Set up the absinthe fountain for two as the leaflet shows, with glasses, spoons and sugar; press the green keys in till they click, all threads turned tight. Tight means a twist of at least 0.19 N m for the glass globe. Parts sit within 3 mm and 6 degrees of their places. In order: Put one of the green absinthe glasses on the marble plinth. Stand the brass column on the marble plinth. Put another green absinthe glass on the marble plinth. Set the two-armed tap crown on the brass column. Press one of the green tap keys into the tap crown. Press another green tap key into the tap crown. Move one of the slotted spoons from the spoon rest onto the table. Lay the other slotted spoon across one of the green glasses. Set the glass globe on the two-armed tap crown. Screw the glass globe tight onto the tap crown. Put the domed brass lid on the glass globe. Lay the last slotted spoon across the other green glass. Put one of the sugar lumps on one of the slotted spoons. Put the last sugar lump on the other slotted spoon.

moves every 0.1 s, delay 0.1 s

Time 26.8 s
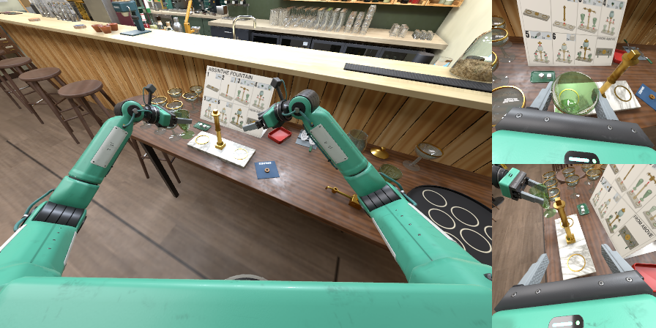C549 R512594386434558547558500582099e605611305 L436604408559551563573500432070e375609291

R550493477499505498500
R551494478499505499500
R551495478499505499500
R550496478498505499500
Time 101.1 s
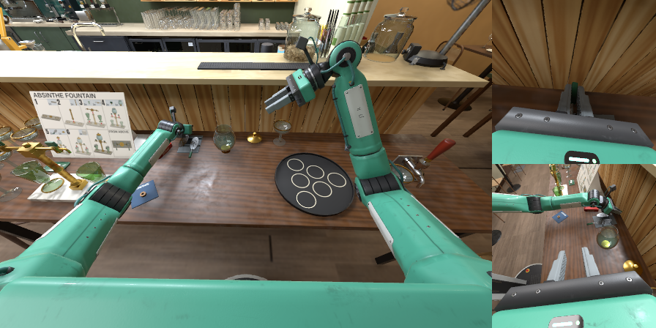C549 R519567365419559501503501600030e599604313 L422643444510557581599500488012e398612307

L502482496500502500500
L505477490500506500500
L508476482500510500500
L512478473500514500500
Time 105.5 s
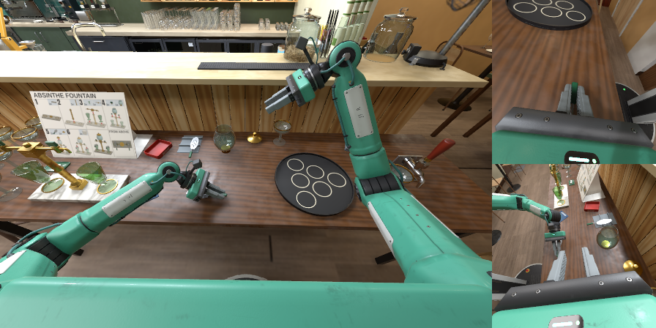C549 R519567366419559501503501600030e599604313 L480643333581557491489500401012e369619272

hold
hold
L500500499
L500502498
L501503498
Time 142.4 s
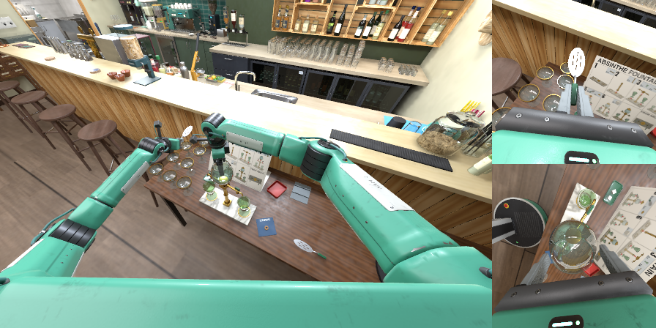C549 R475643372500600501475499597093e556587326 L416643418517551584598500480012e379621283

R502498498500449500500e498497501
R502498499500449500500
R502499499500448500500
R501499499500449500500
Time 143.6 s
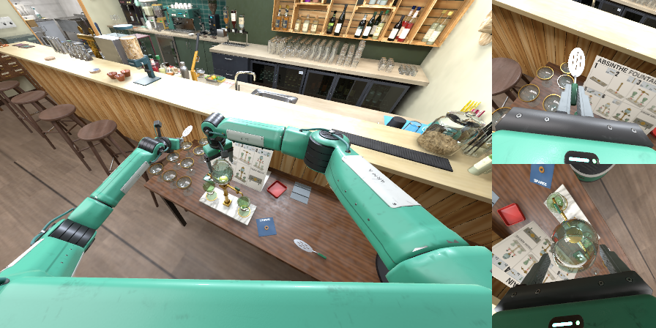C549 R475642372500600501417500444093e557579328 L416642418517551584598500480012e379621283

R501499499500500500460
R501499499500500500460
R501499499500500500460
R502499499500500500490
R502499499501500500490
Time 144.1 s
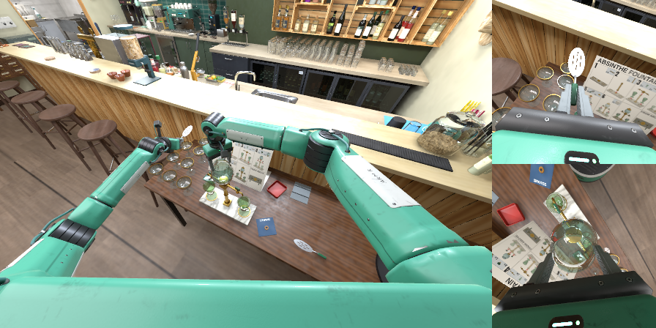C549 R474642372500600500418500443075e557580328 L416642418517551584598500480012e379621283

R502499498501500500490
hold
hold
hold
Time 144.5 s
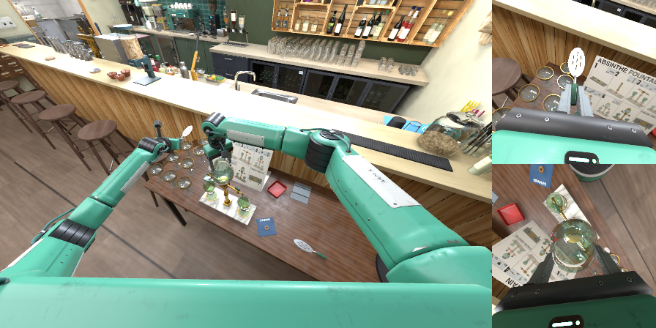C549 R475642372499600501418500443075e557580328 L416642418517551584598500480012e379621283

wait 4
R503499500
hold
hold
hold
R501499499500523499500
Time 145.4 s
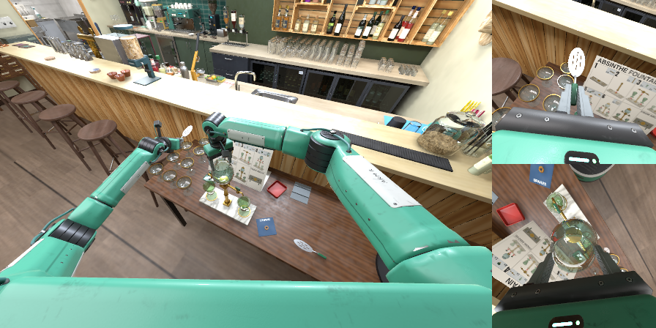C549 R475642372499600500418499443075e558580328 L416642418517551584598500480012e379621283

R501500499500546499500e495508497
R502500498500554499500
R502500498500554500500
R502499499500555500500
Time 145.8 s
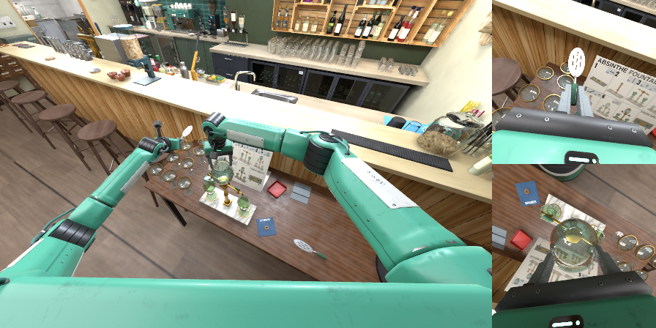C549 R475642372500600500400500494075e557582327 L416642418517551584598500480012e379621283

R501499499500554500500
R501499498501554500500
R501499498501554500500e496510497
R501499499501554500500
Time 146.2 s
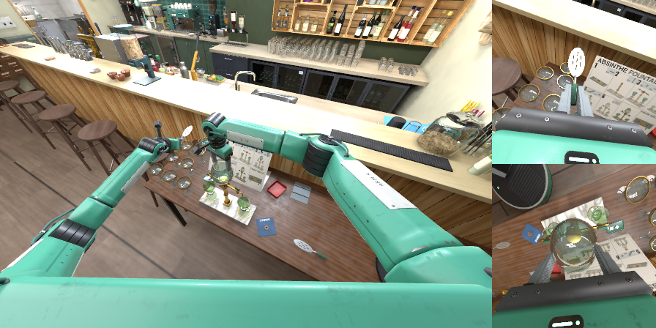C549 R475642372500600500428500570075e557584326 L416642418517551584598500480012e379621283

R501499499501553501500
R501499499501555501500
R501499499501554501500
R500499499501554500500
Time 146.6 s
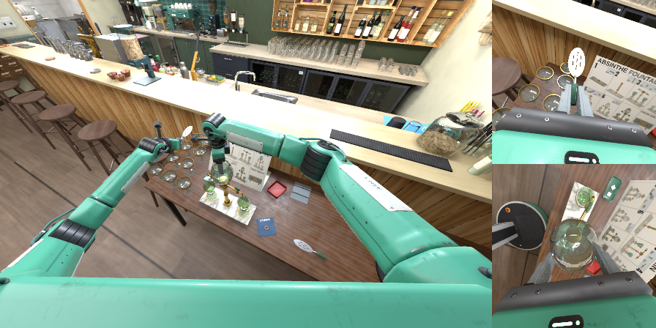C549 R475643372500600500502500600075e556588325 L416643418517551584598500480012e379621283

R501499499501554500500e494510497
R501499499501554500500
R501499499502554500500
R501499499502554500500
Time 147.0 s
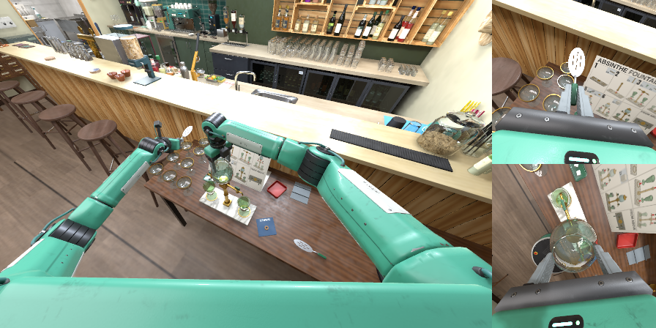C549 R475643372500600499575501566075e555592324 L416643418517551584598500480012e379621283

R502499499501554500500
R501499499500555500500e492511495
R501499499500555500500
R501499498500554500500
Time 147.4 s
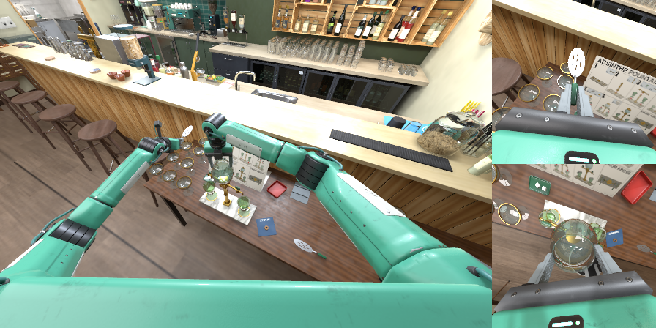C549 R475643372500600500599500490075e554596322 L416642418517551584598500480012e379621283

R501499498500554500500
R501499499501554500500
R501499499501553501500e491512493
R501499499501554501500
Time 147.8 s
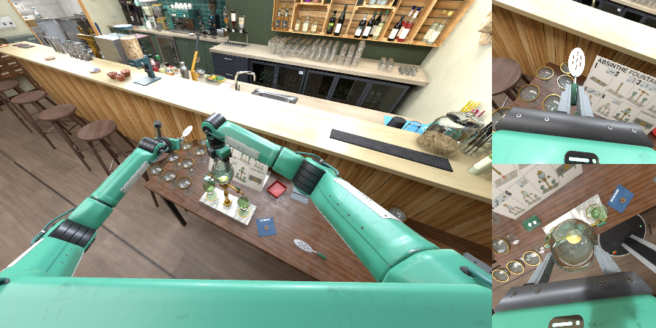C549 R475643372501600500560500420075e552600320 L416642418517551584598500480012e379621283

R500499499501551501500
R501499499501532501500
hold
R501499499501501500500
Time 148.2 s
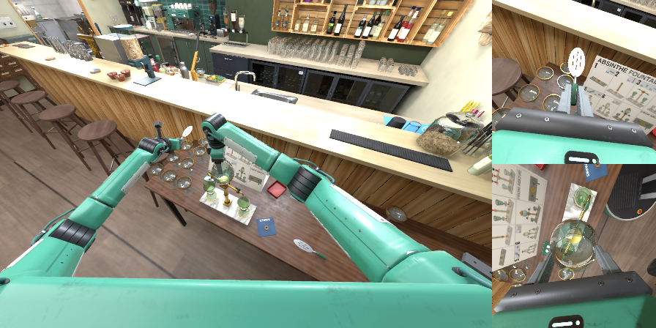C549 R475643372500600500497500400075e549605318 L416643418517551584598500480012e379621283

hold
hold
R501499499501500501518
hold
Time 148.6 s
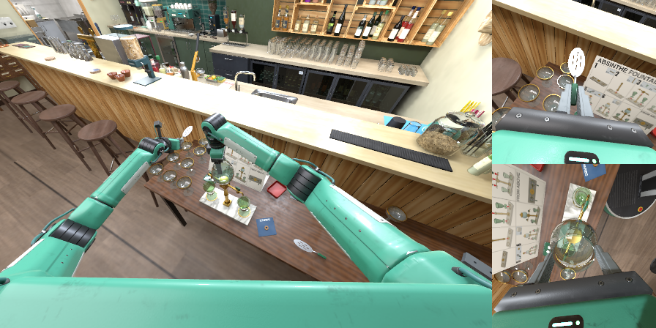C549 R475643372500600500496500400075e549605318 L416643418517551584598500480012e379621283

R502499499501500500500
hold
R501499498500496500500
R500499498500477500500
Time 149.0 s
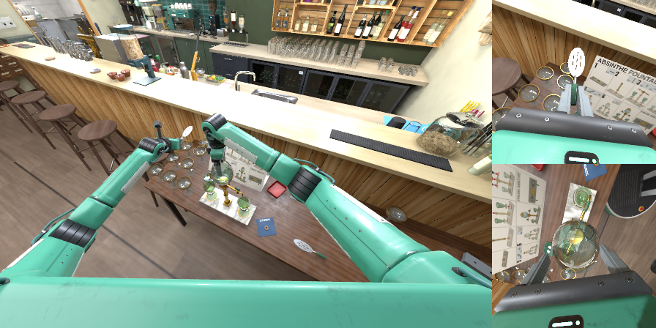C549 R475643372500600500496500400093e549605317 L416643418517551584598500480012e379621283

R501499498501457500500
R502499498501448500500
R502498499500446500500
R501499499500445500500e501490505
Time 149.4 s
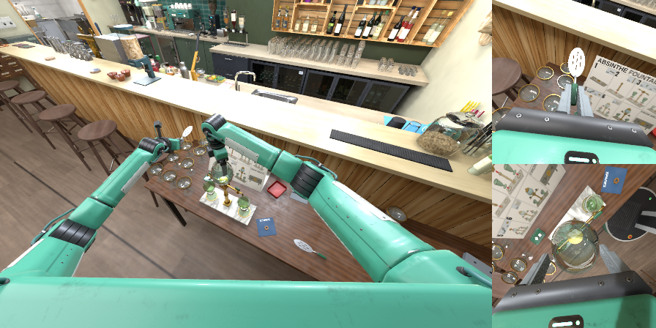C549 R475643372500600501548501412093e552602320 L416643418517551584598500480012e379621283

R501499499500445500500
R501499498500445500500
R501498498500445500500
R502499498500445500500
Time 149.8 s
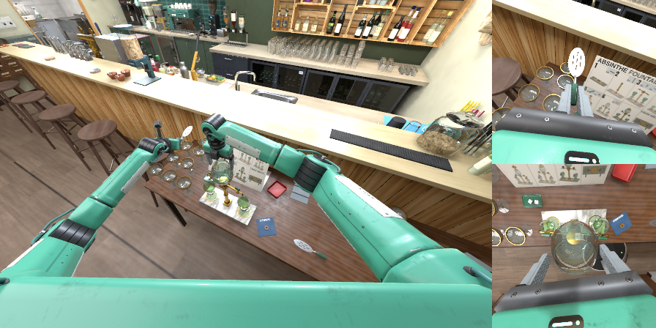C549 R475643372500600501597500477093e554597322 L416643418517551584598500480012e379621283

R502499499500445500500
R502499499500446500500e499492503
R501498499500445500500
R501499498500445500500
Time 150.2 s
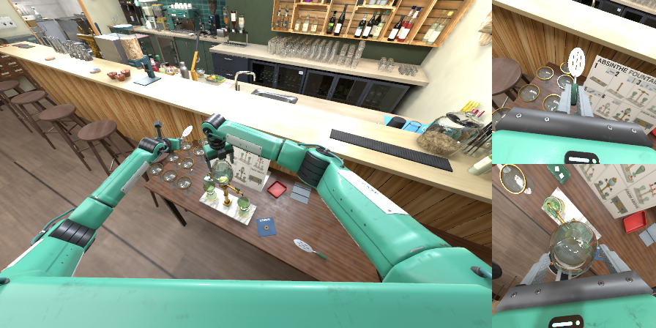C549 R475643372500600501583499556093e555592324 L416642418517551584598500480012e379621283

R501499498500445500500
R501499499500446500500
R502498499500446500500
R502499499499446500500e498495501
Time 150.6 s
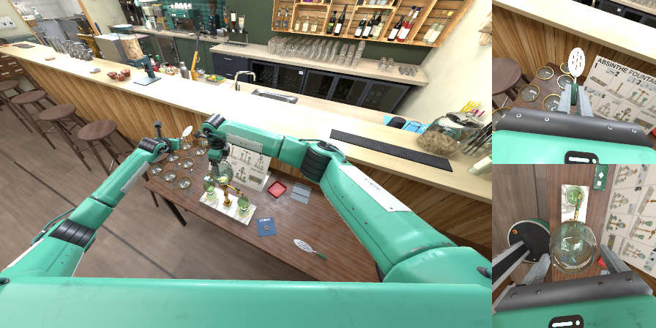C549 R475643372500600501514499599093e556588325 L416643418517551584598500480012e379621283

R501499499499449500500
R501499498500468500500
R501498498500489500500
hold
